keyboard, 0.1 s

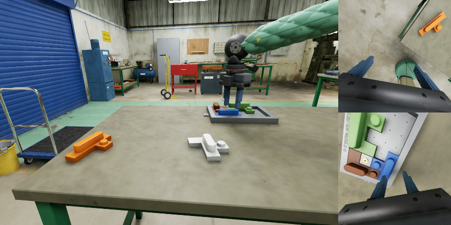R 244 183 633, 0 100 0, 51 0 -86, 43. L -364 24 243, 0 100 0, 97 0 26, 110. Camera 262, -1 32 95, 100 3 0

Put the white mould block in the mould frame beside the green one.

R> a13 s21 q6
